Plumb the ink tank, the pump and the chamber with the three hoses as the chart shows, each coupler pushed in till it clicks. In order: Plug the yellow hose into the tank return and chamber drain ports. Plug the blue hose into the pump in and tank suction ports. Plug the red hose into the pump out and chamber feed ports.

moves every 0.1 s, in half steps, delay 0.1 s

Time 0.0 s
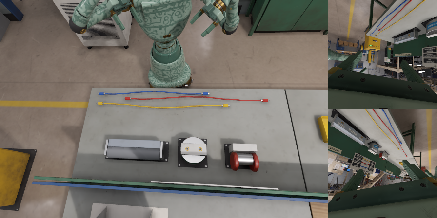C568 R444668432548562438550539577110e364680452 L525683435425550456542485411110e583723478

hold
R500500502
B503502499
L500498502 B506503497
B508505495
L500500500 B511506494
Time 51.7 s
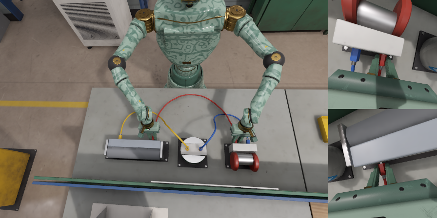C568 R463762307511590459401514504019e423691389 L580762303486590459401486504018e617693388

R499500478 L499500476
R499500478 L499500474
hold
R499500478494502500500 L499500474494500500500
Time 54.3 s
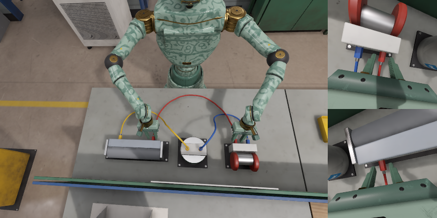C568 R462756310511591459401514504037e420687391 L581755306485590460401486505036e620690390

R486414557500500500540 L518414553500500500540
R486420559502500500540 L518420555500500500540
R486432555502500500535 L518432553500500500529
R488448546 L514446546
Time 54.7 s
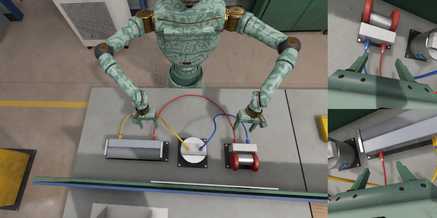C568 R459739321511591459401514504080e410676398 L584739316485590459401486505076e630681398

R491460538 L511458538
R495472528 L509472528
R497482518 L507482518
R498492510 L502492510
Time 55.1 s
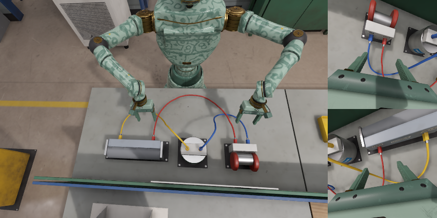C568 R458731328511591459401514504080e405671404 L587731323485590459401486505080e636677405

R498496504 L500496504
hold
R500498500 L500498500
hold
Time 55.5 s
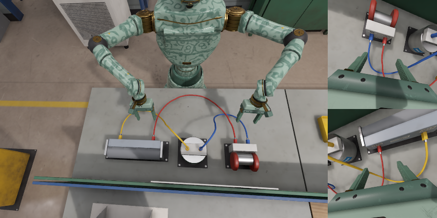C568 R458731329511591459401514505080e404671405 L587731324485590459401486505080e636676406

hold
hold
hold
hold
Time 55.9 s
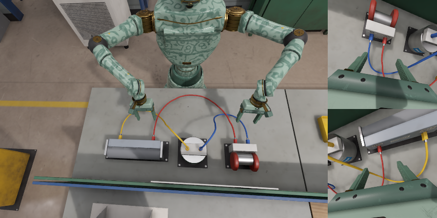C568 R458731329511591459401514504080e404671405 L587731324485590459401486505080e636676406

hold
hold
hold
hold
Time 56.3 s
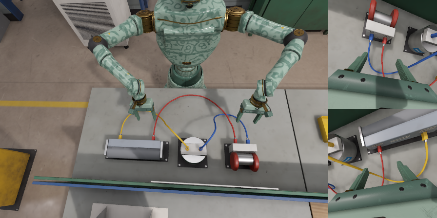C568 R458731329511591459401514504080e404671405 L587731324485590459401486505080e636676406

done
